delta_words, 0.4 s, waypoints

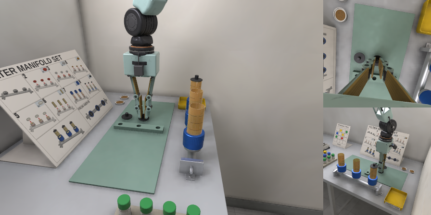R -69 348 691, 0 100 0, 99 0 -14, 13. Camera 389, 1 43 90, 100 -2 0

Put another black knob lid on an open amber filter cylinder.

R up 5 tipaway 0 close 4
